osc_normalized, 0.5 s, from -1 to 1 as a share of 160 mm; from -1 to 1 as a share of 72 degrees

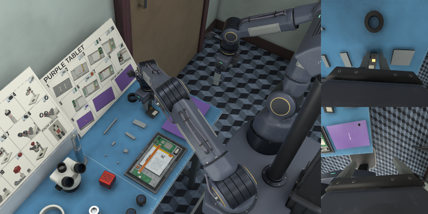R 322 -239 1012, 0 0 -100, 0 -100 0, 110. L 561 -60 822, 0 0 -100, -12 -99 0, 25. Base. Camera -15 768 2161, 31 -51 -80, -84 -55 2

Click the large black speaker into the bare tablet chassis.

[0.000, 0.000, 0.000, 0.000, 0.000, 0.000, -1.00, 0.002, 0.004, 0.001, 0.000, 0.000, 0.000, 0.76, 0.000, 0.000, 0.000]
